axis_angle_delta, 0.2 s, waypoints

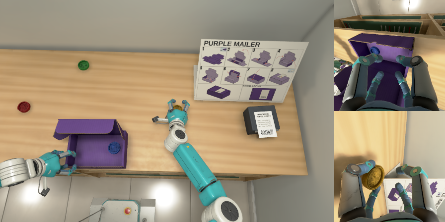R 643 -336 901, 84 -7 -54, 32 -74 59, 62, tips 0 -47 123, 28 0 121, 0 28 121, -39 0 123. L 392 77 953, 28 -38 -88, -63 62 -47, 43, tips 0 28 123, 29 0 124, 0 -28 123, -28 0 123. Base. Camera 279 -289 1845, 34 0 -94, 2 -100 1

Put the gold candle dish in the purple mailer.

right position: -1.8 2.6 5.3; rotation: -0.51 -0.84 0.18 0.3; gripper: 4.7; thumb: 0.0 0.8 -0.1; index: 0.0 0.0 0.0; middle: 0.0 0.0 0.0; ring: 1.1 -0.1 -0.2
left position: -0.2 5.3 0.8; rotation: 0.35 -0.90 0.25 13.9; gripper: 4.3; thumb: 0.0 0.1 0.0; middle: 0.0 0.0 0.0; ring: 0.0 0.0 0.0
base: 0.0 0.0 0.0
